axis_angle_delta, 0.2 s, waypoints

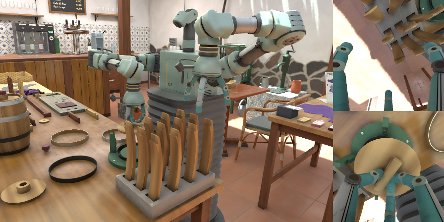R 383 38 157, -1 0 -100, -91 -42 1, 11, tips 0 -19 146, 6 9 142, -6 9 142. L 351 407 332, 0 0 -100, 0 -100 0, 142, tips 0 82 147, 71 -41 147, -71 -41 147. Base. Camera 966 925 545, -63 -72 -30, -76 65 3

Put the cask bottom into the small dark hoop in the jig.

right position: 0.2 2.1 -0.6; rotation: 0.37 -0.49 0.79 1.1; gripper: 0.0; thumb: 0.0 2.1 -1.1; index: -1.3 -1.3 -1.1; middle: 1.2 -1.4 -1.1
left position: 0.0 0.0 0.0; rotation: 0.61 -0.79 -0.02 0.1
